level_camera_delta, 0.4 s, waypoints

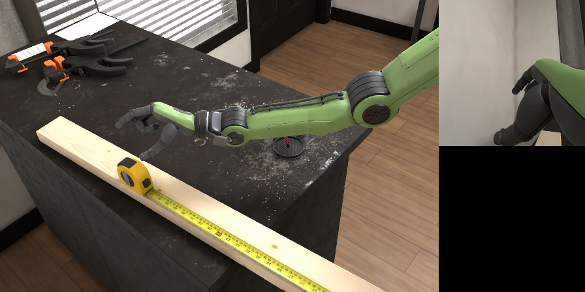R -242 597 715, -86 42 -29, -51 -75 43, 46, tips 16 5 125, 15 89 125, 6 44 75, -10 40 66. Camera 1709, -6 66 75, 100 9 0

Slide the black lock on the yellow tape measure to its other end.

R500549500500500500501t500500500i500500500m500499499r500500500
